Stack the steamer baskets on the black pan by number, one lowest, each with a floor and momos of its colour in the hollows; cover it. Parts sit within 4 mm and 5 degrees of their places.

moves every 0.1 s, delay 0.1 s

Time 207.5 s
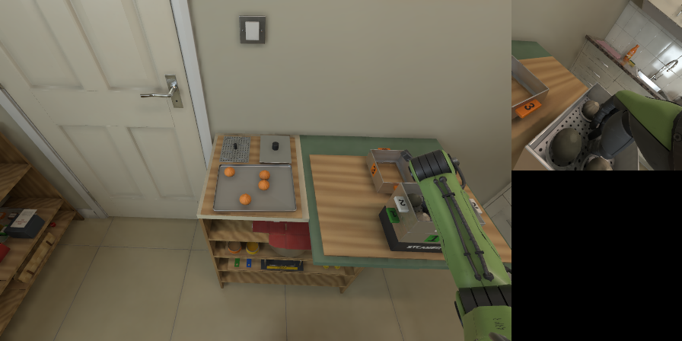C548 R625648348506600497599495510018t515530625i524563625m506563625r490540565e594611273

R500484500500503500500
R500476500500504500500
R500469500500506500500
R500466500500506500500
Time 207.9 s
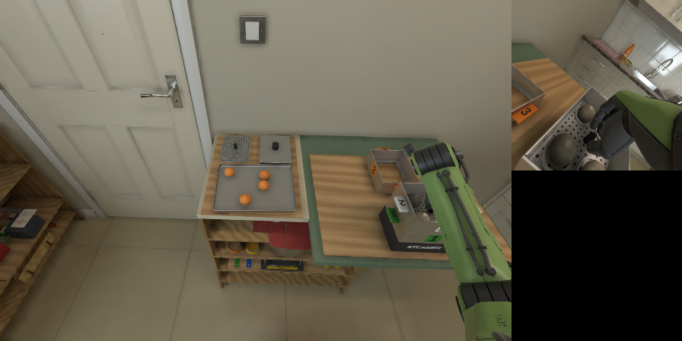C548 R625638348506600497600495503018t515530625i523564625m506563625r490540566e595608276

R500470499500505500500
R500479499500503500500
R500488499
hold
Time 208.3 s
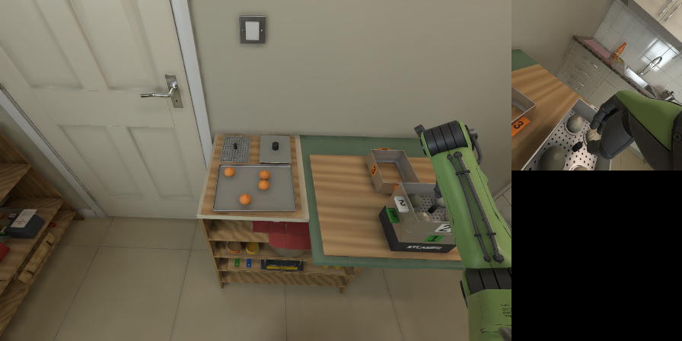C548 R625629348505600497600495498018t515530625i523564625m506563625r490540566e597605279

hold
hold
R500507500500499500500
R500515501500498500500
